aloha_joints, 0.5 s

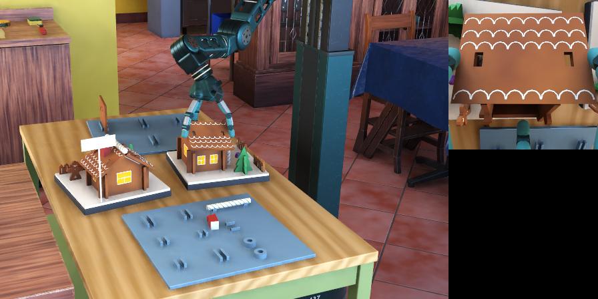R joints -34 47 51 38 -106 67, 492 361 134, 12 12 -99, 88 -48 4, 139, tips 0 -83 152, 72 42 152, -58 34 156. Torso joints 716. Base. Camera 1156 2060 783, -37 -86 -36, -92 39 2
[-0.588, 0.822, 0.886, 0.672, -1.851, 1.174, 0.94, 0.000, -0.083, 0.152, 0.072, 0.042, 0.152, -0.058, 0.034, 0.156, 0.716, 0.000, 0.000, 0.000]

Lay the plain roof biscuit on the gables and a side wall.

[-0.586, 0.819, 0.884, 0.656, -1.846, 1.154, 0.84, -0.002, -0.072, 0.155, 0.063, 0.030, 0.156, -0.058, 0.034, 0.156, 0.716, 0.000, 0.000, 0.000]
